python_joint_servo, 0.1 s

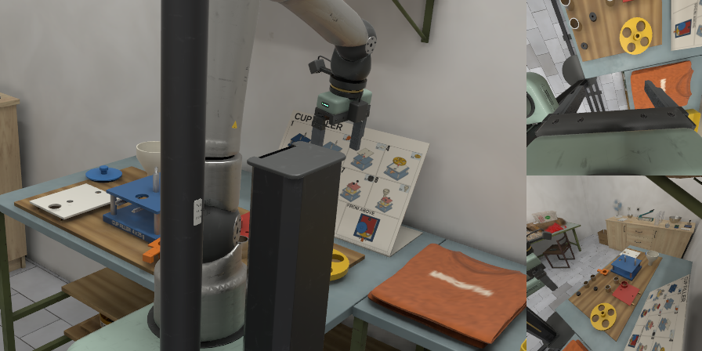R joints 63 6 -27 113 11 59 91, 81 -416 1159, 12 -5 -99, -11 -99 4, 110. Torso joints 594. Base. Camera -619 697 1590, 58 -73 -35, -77 -63 5
arm.servo_j([1.093, 0.099, -0.469, 1.980, 0.186, 1.031, 1.595])
arm.gripper.move(0.110)
torso.move(0.594)
base.move(0.000, 0.000, 0.000)

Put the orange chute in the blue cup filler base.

arm.servo_j([1.094, 0.100, -0.458, 1.993, 0.209, 1.031, 1.493])
arm.gripper.move(0.070)
